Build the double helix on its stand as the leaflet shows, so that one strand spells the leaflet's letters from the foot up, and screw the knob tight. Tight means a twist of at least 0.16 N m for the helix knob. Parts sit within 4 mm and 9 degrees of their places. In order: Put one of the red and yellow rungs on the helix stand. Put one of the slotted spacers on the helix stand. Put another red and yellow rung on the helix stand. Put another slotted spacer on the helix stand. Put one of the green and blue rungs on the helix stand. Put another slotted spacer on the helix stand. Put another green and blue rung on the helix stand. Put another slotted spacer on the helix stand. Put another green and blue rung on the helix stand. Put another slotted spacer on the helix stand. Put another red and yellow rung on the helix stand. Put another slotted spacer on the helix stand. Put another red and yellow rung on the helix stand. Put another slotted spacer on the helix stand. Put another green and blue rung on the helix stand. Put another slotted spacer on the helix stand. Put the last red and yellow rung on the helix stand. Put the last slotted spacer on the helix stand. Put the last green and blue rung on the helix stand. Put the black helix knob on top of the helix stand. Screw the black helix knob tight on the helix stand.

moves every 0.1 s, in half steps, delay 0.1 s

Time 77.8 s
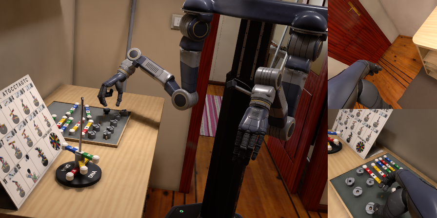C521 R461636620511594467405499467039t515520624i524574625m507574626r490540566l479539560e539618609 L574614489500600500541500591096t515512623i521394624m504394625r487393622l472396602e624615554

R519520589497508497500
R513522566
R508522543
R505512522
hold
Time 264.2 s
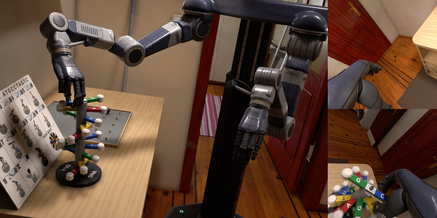C521 R443596505498600494565497425028t515525624i524569625m506568625r490541564l478540558e479567574 L574614489500600500541500591096t515512623i521394624m504394625r487393622l472396602e624615554

Rr500500501l501500501
Rr500499501
hold
R506498502r500499501
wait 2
R503496503
hold
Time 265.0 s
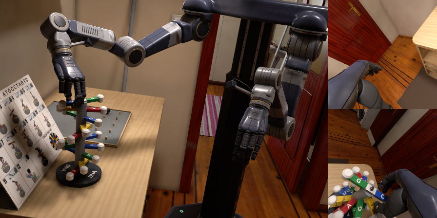C521 R444596505498600494565497424028t515525624i524569625m506568625r490540566l479539559e479567574 L574614489500600500541500591096t515512623i521394624m504394625r487393622l472396602e624615554

hold
R505480504
R507460511
R514454533
R524460559500504500500
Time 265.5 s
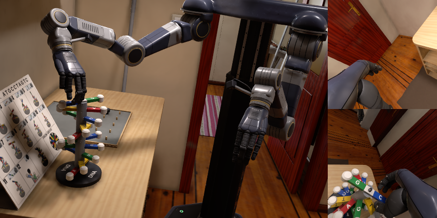C521 R444592506498600494566497425028t515525624i524569625m506568625r490540566l479539559e478566574 L574614489500600500541500591096t515512623i521394624m504394625r487393622l472396602e624615554

R531478581501510498500
R533494595501518498500t500498500i500502500m500502500e506574565
R532506605503528500500e501574595
R533512613503538500500e506570614
R529518618503542497500t500497500i500503500m500503500e515562622
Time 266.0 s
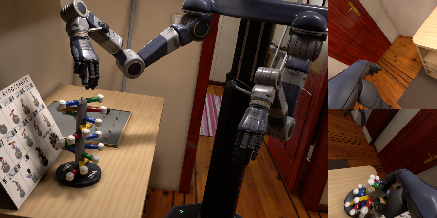C521 R451587529496600495554498416031t515524624i524570625m506570625r490540566l479539559e480584590 L574614489500600500541500591096t515512623i521394624m504394625r487393622l472396602e624616554

R522526617501544496500t500498500i500501500m500502500e525550626
R512536614501544496500t500496500i500504500m500504500e537542627
R504544610501544496500t500498500i500501500m500501500e548536621
R498548608503544497500t500495500i500505500m500504500e565538594
R496548608501544498500t500498500i500501500m500501500e578544557
